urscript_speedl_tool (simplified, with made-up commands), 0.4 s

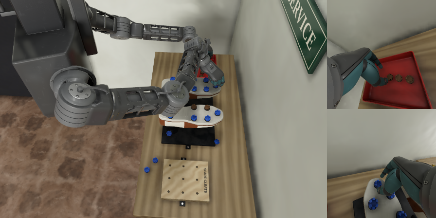R 245 924 886, 18 97 16, 68 0 -73, 20, tips 10 23 124, 15 71 126, 7 44 67, -10 42 58. L 226 1035 1166, -1 100 0, -93 -1 -36, 22, tips 15 -21 124, 15 -72 125, 6 -43 74, -10 -41 66. Base. Camera 1107, -1 79 62, 100 1 0

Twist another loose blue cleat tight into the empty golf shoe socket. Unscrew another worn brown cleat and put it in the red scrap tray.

right: speedl(in_tool([-0.096, 0.042, -0.082, 0.25, -0.08, -1.19]), a=5)
right: rq_move(197)
right: set_thumb([0.007, -0.001, 0.003])
right: set_index([0.000, 0.000, 0.000])
right: set_middle([-0.002, 0.000, 0.007])
right: set_ring([0.000, 0.000, 0.009])
left: speedl(in_tool([0.036, 0.048, -0.061, 0.00, 0.00, 0.39]), a=5)
left: rq_move(198)
left: set_thumb([0.000, 0.000, 0.000])
left: set_index([0.000, 0.000, 0.000])
left: set_middle([0.000, 0.000, 0.000])
left: set_ring([0.000, 0.000, 0.000])
set_base([0.000, 0.000, 0.000])
